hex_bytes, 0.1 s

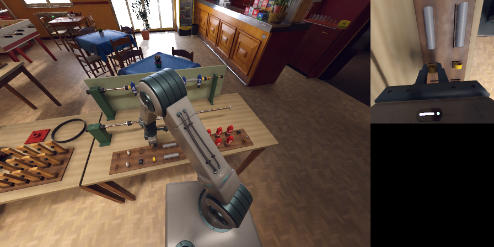R -193 695 421, 0 100 1, 21 1 -98, 23. Base. Camera 764, 0 76 65, 100 0 0

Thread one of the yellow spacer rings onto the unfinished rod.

9107DC788800800800FFF800800800
